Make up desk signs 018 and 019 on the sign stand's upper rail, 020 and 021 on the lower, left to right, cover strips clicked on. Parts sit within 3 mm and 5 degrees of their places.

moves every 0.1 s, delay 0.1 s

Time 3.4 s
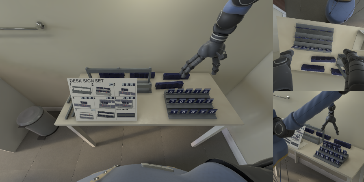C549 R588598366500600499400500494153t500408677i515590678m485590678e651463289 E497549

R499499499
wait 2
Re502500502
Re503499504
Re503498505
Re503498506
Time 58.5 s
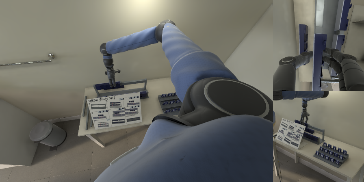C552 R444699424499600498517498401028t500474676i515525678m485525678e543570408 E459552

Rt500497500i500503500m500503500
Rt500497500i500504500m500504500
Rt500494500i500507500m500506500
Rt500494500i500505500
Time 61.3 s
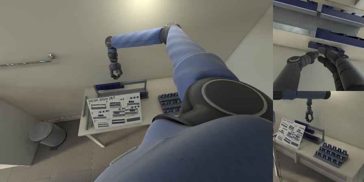C552 R452693441499600504404500471000t500491677i515507678m485507678e551573408 E459552

R505509504500509500500t500528483i500476488m500477488
R503506502500506500500t500523487i500481490m500482491
Rt500516491i500487493m500487494
Rt500510495i500492496m500493497
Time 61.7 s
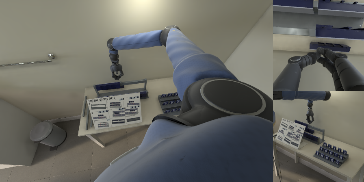C552 R454698443499600505401500484000t500495674i515503676m485503676e551576407 E459552

Rt500504498i500497499m500497499
Rt500498500i500501500m500502500
Rt500497501i500502501m500503501
Re497495501
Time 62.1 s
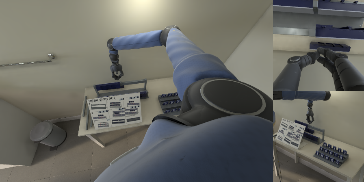C552 R454697443499600505401500483000t500493675i515505677m485505677e551576407 E459552

Re495488502
Rt500499500i500501500e492483503
R500498498e494483502
Rm500499500e493486502
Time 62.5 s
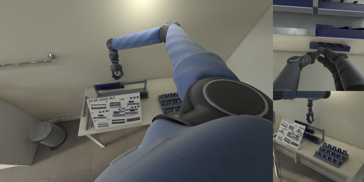C552 R454697443499600505401500483000t500492675i515506678m485507677e549571408 E459552

hold
Rt500503499i500498499m500497499
Rt500516492i500488494m500488494
Rt500524486i500481490m500481490
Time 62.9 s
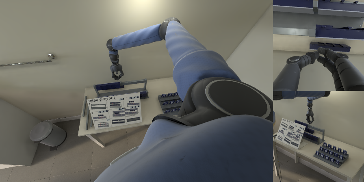C552 R454697443499600505401500483000t500492675i515506677m485506677e548567409 E459552

Rt500517491i500486493m500486493
Rt500509495i500492496m500492496
R500501499t500503498i500497499m500497499
R500509501498501500500t500497501i500502501m500502501
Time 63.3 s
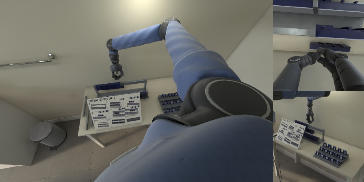C552 R454697443499600505401500483000t500495674i515504676m485504676e548567409 E459552

R500517502497501500500t500497501i500502501m500503501
R499524502497501500500i500502501
R499527502498501500500e483515499
R500529500
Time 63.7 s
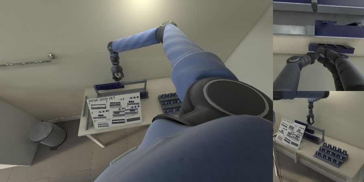C552 R453706445499600501401500485000t500492674i515505677m485506677e545571408 E459552

R500527499500500500500
R500523498m500499500
R500516498t500509496i500493497m500492497
R500507499t500521489i500483492m500483492
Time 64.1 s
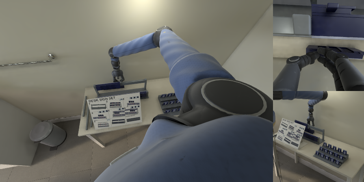C552 R454718445500600500401500485000t500492675i515506677m485507677e541577407 E459552

Rt500528483i500477487m500477488
Rt500521488i500483491m500483491
Rt500514492i500488494m500488494
R500499499501500500500t500508495i500493496m500493496
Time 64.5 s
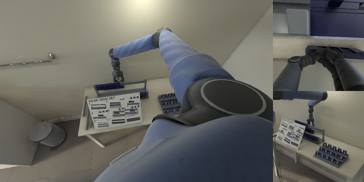C552 R454719445500600500401500485000t500496673i515503676m485503676e540578407 E459552

R500500501502500500500t500502498i500498499m500498499
R500501502503500501500t500497501i500502501m500502501
R500502503504500501500t500495501i500504501m500503501
R500503502i500503501m500503501
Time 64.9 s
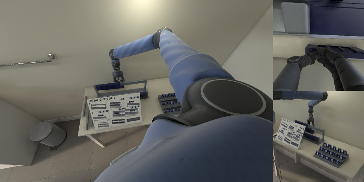C552 R454720446499600503401500485000t500493674i515505677m485505677e541579407 E459552

R500504500t500497501
R500505500t500502500i500498500m500499500
R500505499t500516493i500488495m500488495
R500504499501500500500t500527485i500479489m500478489
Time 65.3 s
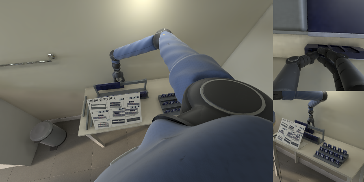C552 R454723447499600504401500485000t500491674i515506677m485507677e541580407 E459552

R501504499t500527483i500478488m500478487
Rt500526483i500479488m500478487
Ri500479489m500479488
Rt500525484
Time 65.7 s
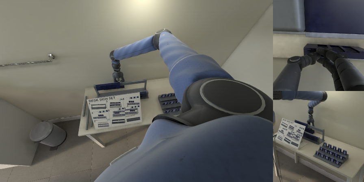C552 R453723447499600505401500485000t500496672i515503675m485503676e540581407 E459552

R504502499
R509502500i500479489
R516503501t500526484i500478489m500479488
R525503503
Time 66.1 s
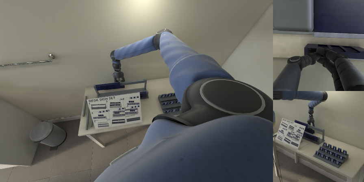C552 R455723448499600505401500485000t500496672i515503675m485503676e542580407 E459552

R532503504e522498499
R535503504e523497499
R536503504e522499499
R535503504
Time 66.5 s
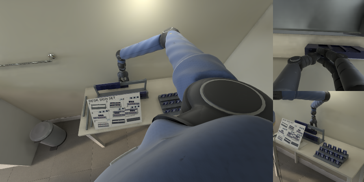C552 R468723450499600505401499485000t500496673i515503675m485503676e551579407 E459552

R535503505
R536503505
R536503504
R536503504
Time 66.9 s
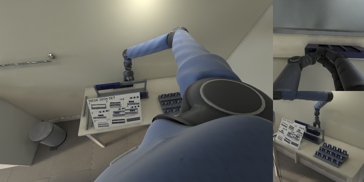C552 R482723452499600505401499485000t500497673i515503675m485503676e562577406 E459552

R537503505e521498496
R536503505e520497496
R535503504
R536503504
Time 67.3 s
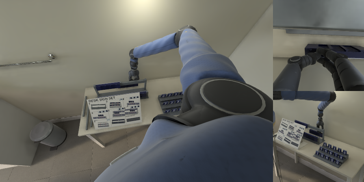C552 R495723455498600505401499485000t500497673i515503675m485503676e572575405 E459552

R536503504
R537503504
R536503504
R536503504
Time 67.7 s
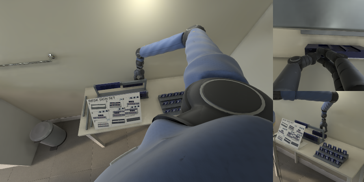C552 R510723458499600505401499485000t500496673i515503675m485503676e582574402 E459552

R536503504e517498494
R536503504t500526484e515498495
R536504504e515499494
R536504503
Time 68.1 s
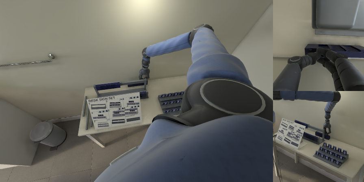C552 R524723460498600505401499485000t500497673i515503675m485503676e591571399 E459552

R537504500
R537504497
R537504494
R537504493
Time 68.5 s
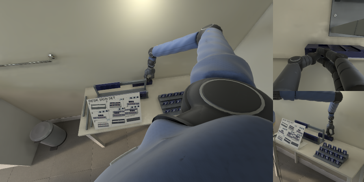C552 R538723461498600505401499485000t500497673i515503675m485503676e600570396 E459552

R535504493
R530504493
R522504494
R512504496
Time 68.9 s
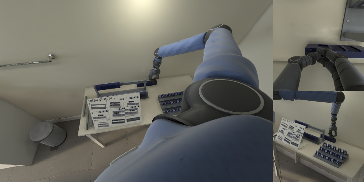C552 R549723459498600505401499485000t500497673i515503675m485503676e608569392 E459552

hold
hold
R502497498
R503491498t500525485i500479489m500479489
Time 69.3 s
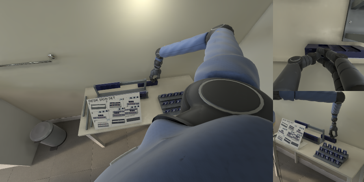C552 R551723459499600505401499485000t500497673i515503675m485503676e610569391 E459552

R501486498500498500500t500512492i500490494m500491494
R499483497500495499500t500488501i500514501m500513501
R498484495500491499500t500475503i500529502m500529502
R498487495500487499500t500473504e499494501
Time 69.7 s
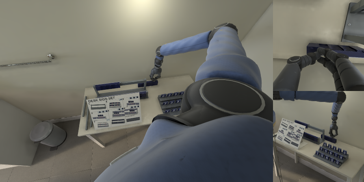C552 R551718457499600505402500480000t500493672i515507675m485507676e612567389 E459552

R499490496500482499500t500476503i500522502m500522502
R498493497500479499500t500487501
R499496496499477499500
R499497496499475499500
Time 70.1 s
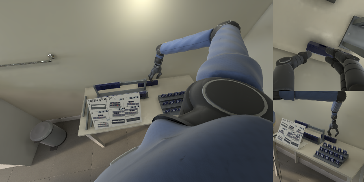C552 R551715456499600504411501454046t500465677i515533678m485533678e613564389 E459552

R498497497500474499500
R497498497500474499500
R498499498500475499500e491499506
R498500498500475499500
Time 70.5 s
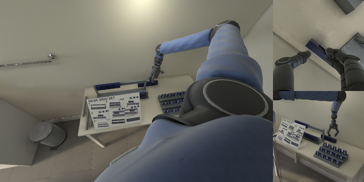C552 R550714455499600503435501424048t500464677i515534678m485534678e613564389 E459552

R498500498500474499500
R499501497499474499500
R498502498499475499500
R498502499500475499500
